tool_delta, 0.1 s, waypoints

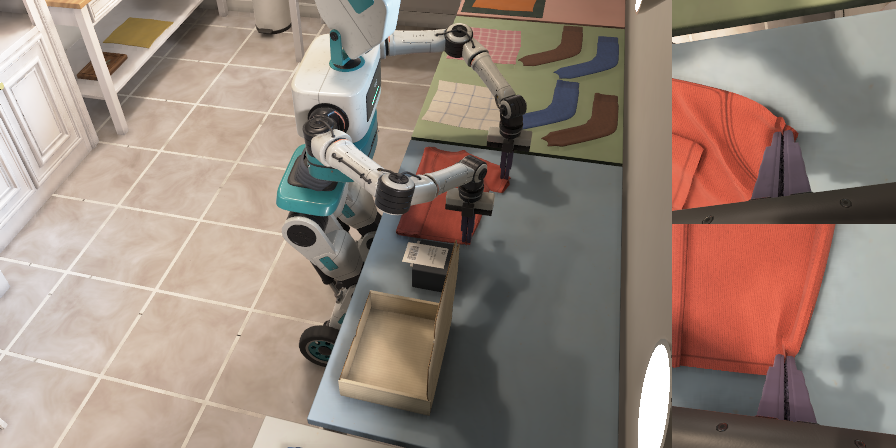R 286 1437 1410, 0 100 0, 96 0 -29, 2. L 444 1435 1681, 1 100 0, 96 -1 -29, 2. Base. Camera 1452, -5 69 72, 100 7 0

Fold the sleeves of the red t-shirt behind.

R499497493501500500498 L500497486501500500498 B500500500
